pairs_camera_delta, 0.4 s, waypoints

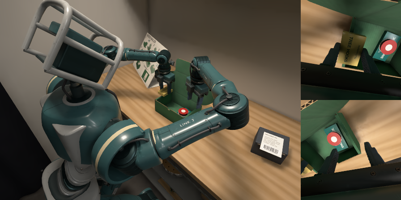R 214 8 856, 3 76 65, 42 58 -70, 62. L 87 -59 1012, 10 75 66, 68 43 -59, 49. Base. Camera 687, -3 -80 -60

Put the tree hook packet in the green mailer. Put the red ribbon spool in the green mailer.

R: position x=+45 y=-11 z=-70 rotation rx=+0.4 ry=+16.8 rz=+24.4 grip=-6 | L: position x=+45 y=+66 z=+7 rotation rx=+0.0 ry=+0.2 rz=-0.2 grip=-2 | base forward=+0 left=+0 turn_left=+0.0
